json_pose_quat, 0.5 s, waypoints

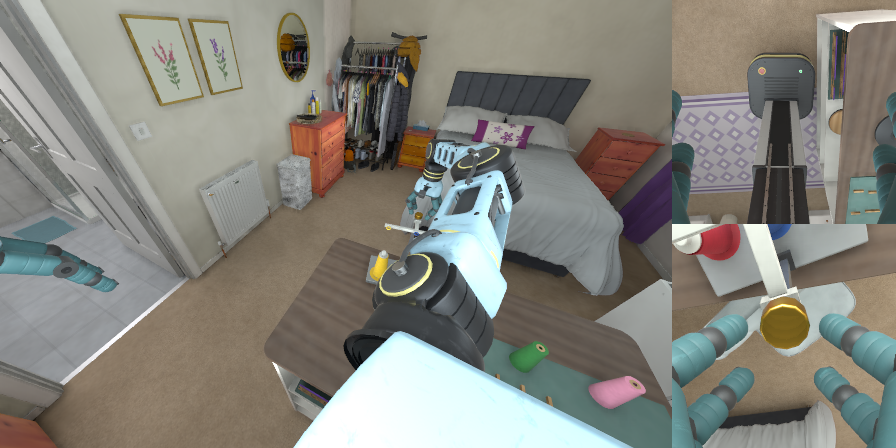R 168 -789 296, 0 0 -100, 100 -9 0, 40, tips 18 -28 131, 19 28 131, -19 27 131, -19 -27 131. L 452 -15 546, 0 0 -100, 0 -100 0, 112, tips 19 66 131, 19 -66 131, -19 -66 131, -19 66 131. Base. Head -60 39. Camera 120 -78 773, 37 -67 -64, -87 -50 1
{"right": {"position": [0.168, -0.789, 0.296], "rotation": [0.002, -0.737, -0.676, 0.000], "gripper": 0.040, "thumb": [0.018, -0.028, 0.131], "index": [0.019, 0.028, 0.131], "middle": [-0.019, 0.027, 0.131], "ring": [-0.019, -0.027, 0.131]}, "left": {"position": [0.452, -0.015, 0.546], "rotation": [0.000, -1.000, 0.000, 0.000], "gripper": 0.112, "thumb": [0.019, 0.066, 0.131], "index": [0.019, -0.066, 0.131], "middle": [-0.019, -0.066, 0.131], "ring": [-0.019, 0.066, 0.131]}, "base": [0.000, 0.000, 0.000], "head": [-1.051, 0.689]}

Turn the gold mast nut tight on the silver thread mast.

{"right": {"position": [0.177, -0.788, 0.296], "rotation": [0.003, -0.572, -0.820, 0.000], "gripper": 0.039, "ring": [-0.019, -0.028, 0.131]}, "head": [-1.050, 0.690]}
